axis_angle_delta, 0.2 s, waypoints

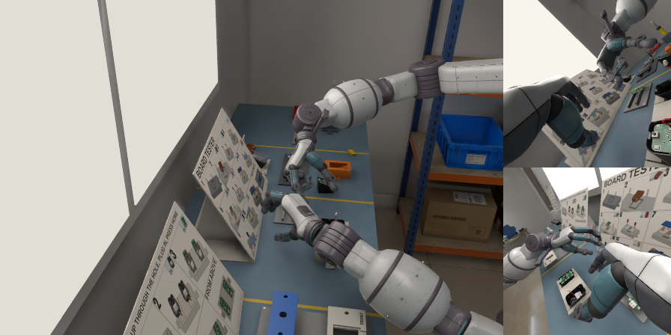R 724 -104 910, -59 53 -61, 73 67 -13, 56, tips 22 5 153, 21 110 154, 8 54 93. L 829 30 889, 59 -40 -70, -40 61 -69, 57, tips 21 -19 153, 30 -97 155, 5 -97 154. Base. Camera 709 1095 1660, 15 -86 -49, -99 -17 0

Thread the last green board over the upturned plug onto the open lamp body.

right position: 2.5 -2.6 0.0; rotation: -0.45 -0.34 -0.82 17.0; gripper: 5.7; thumb: 0.0 0.0 0.0; index: 0.0 0.0 0.0; middle: 0.0 0.0 0.0
left position: 0.0 0.1 0.0; rotation: 0.46 0.35 -0.82 0.6; gripper: 5.7; thumb: 0.0 0.0 0.0; index: 0.0 0.0 0.0; middle: 0.0 0.0 0.1
base: 0.0 0.0 0.0
